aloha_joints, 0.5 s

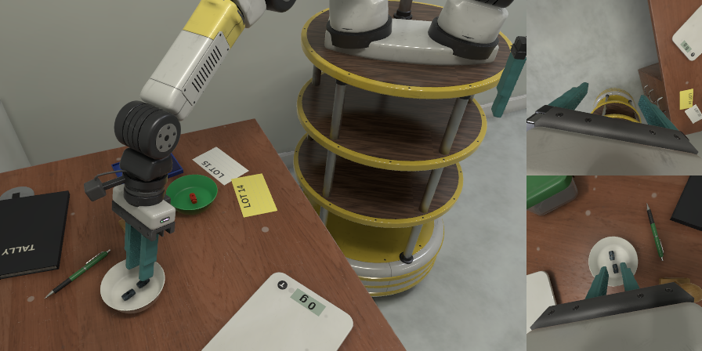R joints 22 70 -5 45 -4 43 9, 813 -466 53, 29 -12 -95, -50 -86 -5, 28. L joints -8 24 -3 93 -9 64 8, 603 143 324, 0 0 -100, 0 -100 0, 110. Camera 1230 -159 686, -73 -15 -66, -20 98 0
[-0.135, 0.417, -0.061, 1.631, -0.152, 1.110, 0.147, 1.00, 0.377, 1.223, -0.096, 0.789, -0.069, 0.748, 0.159, 0.25]

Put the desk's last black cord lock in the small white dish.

[-0.134, 0.418, -0.061, 1.631, -0.152, 1.110, 0.147, 1.00, 0.336, 0.959, -0.114, 1.101, -0.077, 0.707, 0.175, 0.96]
